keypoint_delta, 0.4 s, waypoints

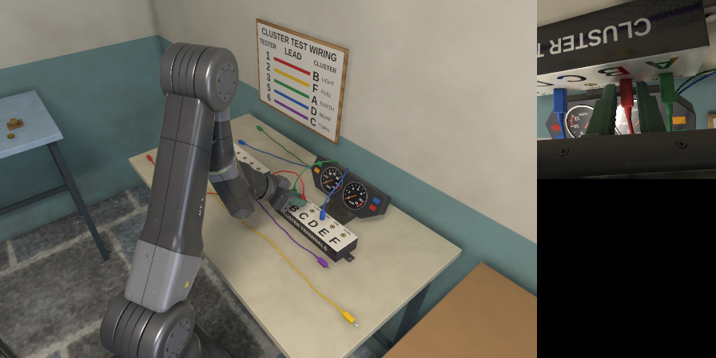R 76 696 779, 73 60 32, -40 0 92, 19. Base. Camera 761, -1 62 78, 100 2 0

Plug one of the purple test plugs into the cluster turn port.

R477476490500503493497509492 B500500500
